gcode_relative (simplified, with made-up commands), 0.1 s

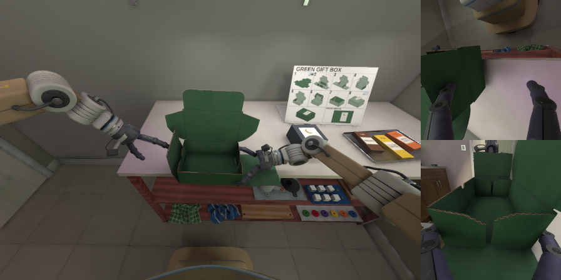R 446 -98 832, 1 97 -26, 100 -1 0, 126, tips 0 -90 136, 0 85 139. L 447 212 903, 5 -53 -85, 8 85 -53, 126, tips 0 75 146, 0 -75 147. Base. Head 0 45. Camera 109 1 1313, 70 0 -71, 0 -100 0

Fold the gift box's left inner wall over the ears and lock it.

T1 M100 (thumb) 0.0 -1.6 -0.6
T1 M100 (index) 0.0 1.7 -0.2
